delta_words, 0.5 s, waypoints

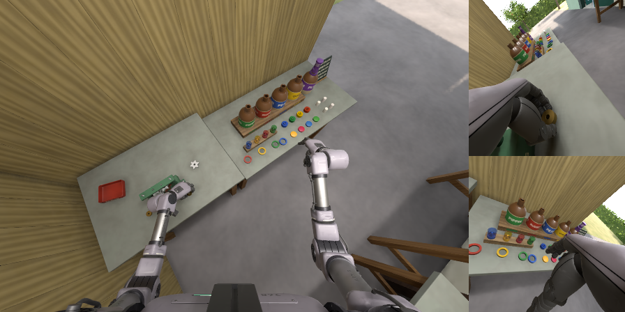R 351 734 299, 0 100 0, 0 0 100, 96, tips 15 -12 123, 26 105 124, 5 106 125, -16 106 122, -40 102 103. L -268 937 127, 0 100 0, -65 0 -76, 25, tips 15 -28 124, 22 -68 125, 5 -68 125, -12 -62 122, -32 -64 109. Base. Camera 954, 0 93 36, 100 0 0

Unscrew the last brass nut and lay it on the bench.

L up 14 open 20t500513500i501489500m500490500r499485500l497485500 B500500500
